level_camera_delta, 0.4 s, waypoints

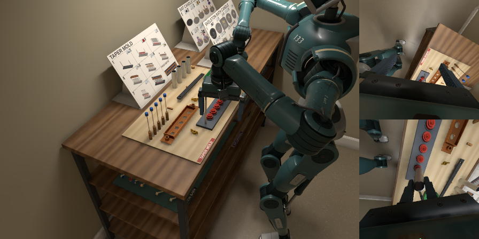R 189 725 1161, -21 98 -1, -98 -21 -3, 26. L 99 584 712, 0 100 0, -95 0 30, 110. Base. Camera 1742, -4 65 76, 100 5 0

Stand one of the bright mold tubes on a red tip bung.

R500517501500501499488 L500500500500502500500 B499500500
